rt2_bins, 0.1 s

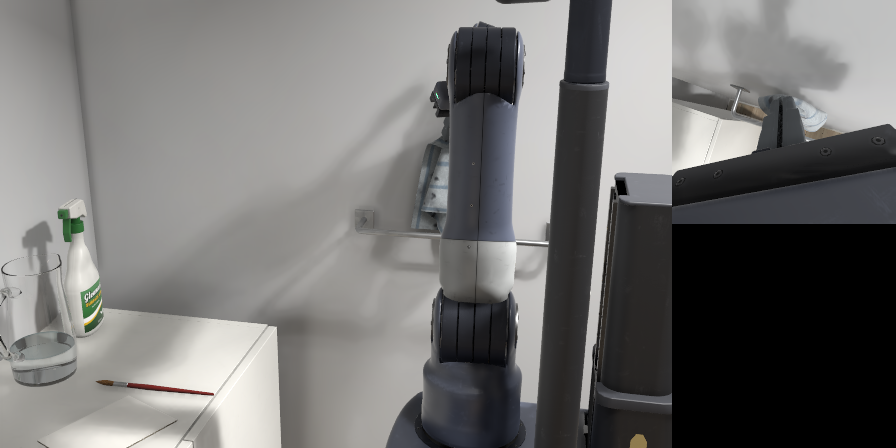R 157 -460 1197, 32 -54 -78, -86 -51 -1, 2. Camera -31 1138 1554, 24 -92 -32, -97 -25 -1

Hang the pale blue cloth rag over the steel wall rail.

0 128 128 115 128 128 128 251
